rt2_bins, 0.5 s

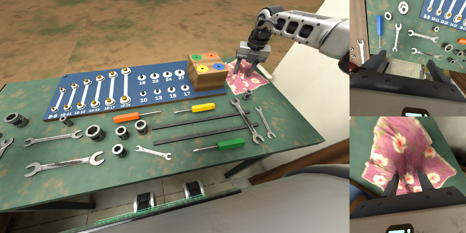R 543 -423 13, 0 0 -100, -51 -86 0, 50. L 328 407 216, 0 0 -100, 0 -100 0, 110. Base. Head -12 55. Camera 110 -15 388, 56 -12 -82, -21 -98 0

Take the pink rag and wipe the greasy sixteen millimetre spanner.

0 128 128 128 128 128 128 186 128 128 128 128 128 128 0 128 128 128 128 128
